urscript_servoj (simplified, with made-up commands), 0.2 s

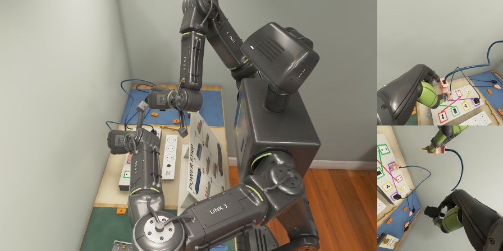R joints 144 10 -125 131 89 -97 81, 369 -185 1146, 0 -81 -59, 100 1 -1, 10, tips 17 30 123, 16 65 125, 6 45 63, -10 43 56, -22 42 51. L joints 105 35 -103 116 56 -42 114, 476 -40 1103, -4 -66 -75, -100 4 1, 16, tips 16 -26 124, 16 -68 125, 6 -45 63, -10 -43 56, -22 -42 51. Torso joints 461. Base. Camera 246 577 1768, 2 -72 -70, -100 -4 1
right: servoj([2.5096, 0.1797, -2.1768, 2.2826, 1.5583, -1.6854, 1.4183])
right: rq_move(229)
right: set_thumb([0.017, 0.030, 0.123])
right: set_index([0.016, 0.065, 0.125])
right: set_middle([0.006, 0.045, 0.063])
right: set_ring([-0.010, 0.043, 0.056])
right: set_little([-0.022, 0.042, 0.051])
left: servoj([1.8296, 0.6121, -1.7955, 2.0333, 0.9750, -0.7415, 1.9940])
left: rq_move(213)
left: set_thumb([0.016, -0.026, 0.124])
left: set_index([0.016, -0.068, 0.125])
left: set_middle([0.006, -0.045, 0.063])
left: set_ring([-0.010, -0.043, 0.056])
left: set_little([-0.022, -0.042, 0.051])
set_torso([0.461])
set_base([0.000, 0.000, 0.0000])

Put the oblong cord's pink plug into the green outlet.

right: servoj([2.4809, 0.1620, -2.1904, 2.2912, 1.5406, -1.6801, 1.4590])
right: rq_move(255)
right: set_thumb([0.020, 0.066, 0.106])
right: set_index([0.022, 0.028, 0.106])
right: set_little([-0.022, 0.042, 0.050])
left: servoj([1.6860, 0.5621, -1.8088, 1.9918, 0.8020, -0.7309, 2.0540])
left: rq_move(253)
left: set_thumb([0.021, -0.065, 0.106])
left: set_index([0.022, -0.029, 0.106])
left: set_middle([0.006, -0.045, 0.062])
set_base([0.000, 0.000, -0.0003])
